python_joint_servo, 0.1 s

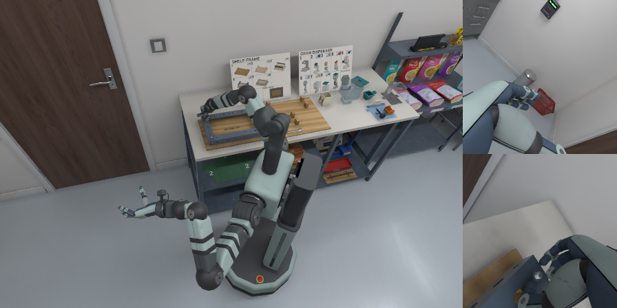R joints 143 9 -9 98 18 -10 19, 564 -386 882, -1 0 -100, 75 -66 0, 16, tips 14 19 91, 14 60 92, 5 37 62, -8 34 56. L joints 159 83 79 125 85 21 61, 463 396 1181, 93 -38 -5, -34 -88 34, 81, tips 13 10 103, 18 -89 104, 3 -89 105, -11 -90 102. Torso joints 600. Base. Camera -39 751 2081, 22 -60 -77, -92 -39 4
right.servo_j([2.496, 0.161, -0.161, 1.706, 0.323, -0.178, 0.327])
right.gripper.move(0.016)
right.move_thumb(0.014, 0.019, 0.091)
right.move_index(0.014, 0.060, 0.092)
right.move_middle(0.005, 0.037, 0.062)
right.move_ring(-0.008, 0.034, 0.056)
left.servo_j([2.769, 1.444, 1.385, 2.179, 1.481, 0.360, 1.063])
left.gripper.move(0.081)
left.move_thumb(0.013, 0.010, 0.103)
left.move_index(0.018, -0.089, 0.104)
left.move_middle(0.003, -0.089, 0.105)
left.move_ring(-0.011, -0.090, 0.102)
torso.move(0.600)
base.move(0.000, 0.000, 0.000)

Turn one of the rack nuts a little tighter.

right.servo_j([2.507, 0.176, -0.168, 1.713, 0.296, -0.169, 0.291])
right.gripper.move(0.014)
right.move_thumb(0.014, 0.021, 0.091)
right.move_index(0.014, 0.057, 0.092)
right.move_middle(0.005, 0.037, 0.063)
left.servo_j([2.769, 1.444, 1.385, 2.181, 1.481, 0.360, 1.064])
